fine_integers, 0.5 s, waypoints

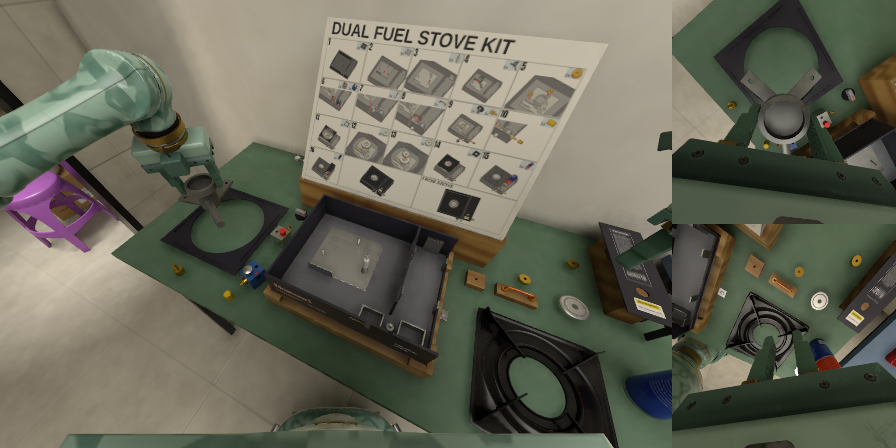R 336 -430 257, 0 0 -100, 34 -94 0, 24. L 537 284 218, 21 6 -98, 28 -96 0, 61. Base. Head 0 50. Camera 153 0 545, 64 0 -76, 0 -100 0
33616,-43033,25712,30922,5414,11,2437,53744,28388,21804,-30622,-4425,-3341,6129,0,0,0,-4,8703

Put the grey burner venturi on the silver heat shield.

33621,-43041,25712,30928,5416,20,2437,47696,9220,22481,-30917,-2865,-3258,5123,-11,-24,5,-3,8705
